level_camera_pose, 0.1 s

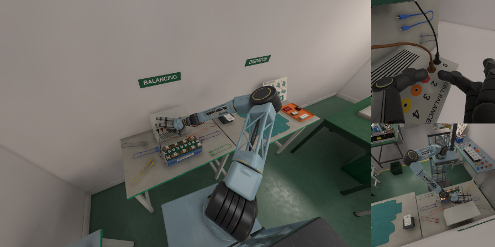R -170 766 704, -89 45 5, -45 -88 -17, 20, tips 0 -23 158, 30 113 165, 0 20 160, -30 114 165. Camera 954, 0 71 71, 100 0 0
R457691426411545505455412483020t500500500i500500500m500500500r500500500

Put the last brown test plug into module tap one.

R466688422416554505445417493019t500501500i500510493m500501500r500509493
